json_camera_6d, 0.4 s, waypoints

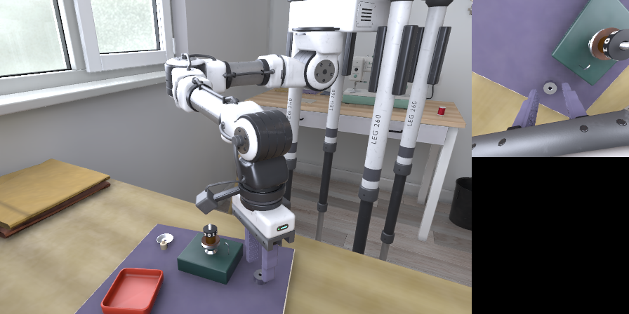R 40 177 501, 2 92 38, -45 -33 83, 39. Camera 399, 0 -92 -38
{"arm": {"position": [0.040, 0.177, 0.501], "rotation": [-0.891, 0.187, -0.415, -0.455, -0.333, 0.826], "gripper": 0.039}}

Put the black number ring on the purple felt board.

{"arm": {"position": [0.001, 0.109, 0.494], "rotation": [-0.890, 0.189, -0.415, -0.456, -0.334, 0.825], "gripper": 0.039}}
